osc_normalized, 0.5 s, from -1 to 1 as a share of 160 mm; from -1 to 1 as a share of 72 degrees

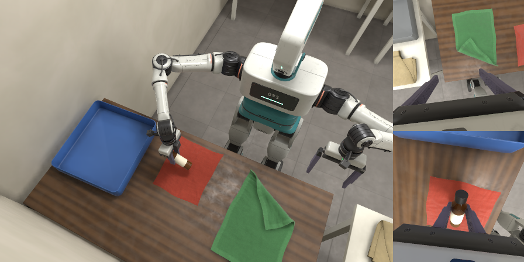R 482 -321 102, 4 10 -99, -100 -6 -5, 41. L 364 310 314, 20 0 -98, 0 -100 0, 128. Base. Camera 917 47 1371, -42 -23 -87, -45 89 -2

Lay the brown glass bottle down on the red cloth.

[0.067, 0.244, -0.235, 0.271, 0.038, -0.038, 0.51, 0.000, 0.000, 0.000, 0.000, 0.000, 0.000, -1.00, 0.000, 0.000, 0.000]
